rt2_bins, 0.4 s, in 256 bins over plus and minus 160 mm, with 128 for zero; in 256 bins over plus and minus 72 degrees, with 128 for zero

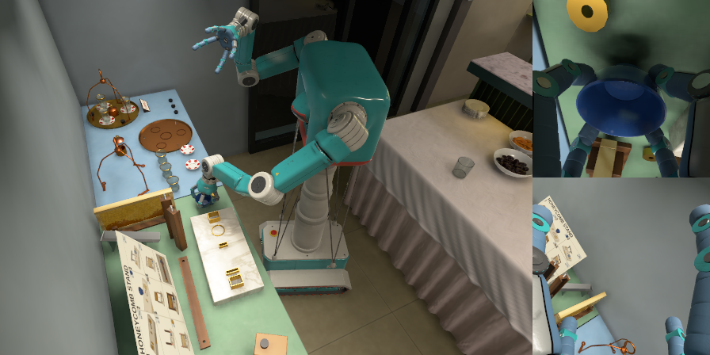R 443 -7 637, 52 84 -16, 84 -53 -7, 126, tips 0 -73 123, 72 0 123, 0 72 123, -72 0 123. L 516 112 40, 26 -1 -97, -93 27 -25, 61, tips 0 37 123, 37 0 123, 0 -37 123, -37 0 123. Base. Camera 350 1078 1160, -7 -70 -71, -100 5 4

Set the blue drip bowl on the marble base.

0 128 128 128 128 128 128 0 128 128 128 128 128 128 128 128 128 128 128 128 127 128 150 128 128 128 161 128 128 128 128 128 128 128 128 128 128 128 128 128 128 128
